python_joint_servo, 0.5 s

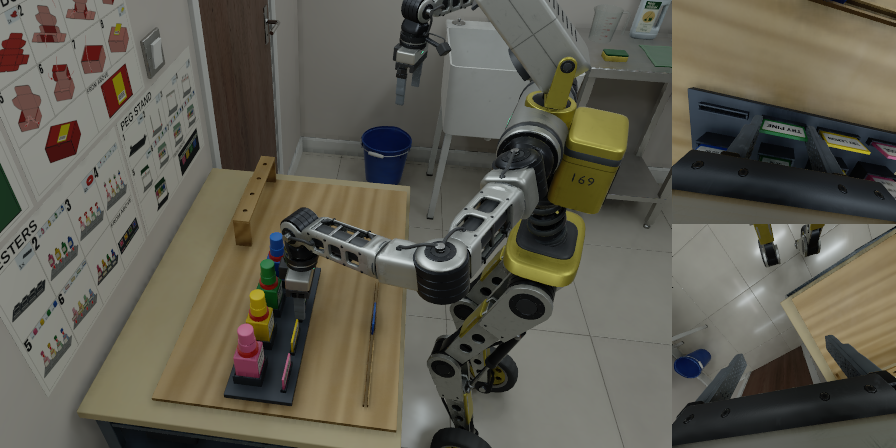R joints 132 32 -109 103 -55 87 -115, 389 -109 295, 0 0 -100, 0 100 0, 110. L joints 68 81 -79 94 86 -80 32, 393 466 52, 0 0 -100, -31 95 0, 59. Torso joints 441. Base. Camera 19 1125 899, 32 -70 -64, -90 -43 2
right.servo_j([2.301, 0.553, -1.905, 1.801, -0.961, 1.525, -2.013])
right.gripper.move(0.110)
left.servo_j([1.185, 1.413, -1.373, 1.648, 1.499, -1.392, 0.555])
left.gripper.move(0.059)
torso.move(0.441)
base.move(0.000, 0.000, 0.000)

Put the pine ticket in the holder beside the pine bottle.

left.servo_j([1.184, 1.413, -1.373, 1.648, 1.499, -1.390, 0.547])
left.gripper.move(0.074)
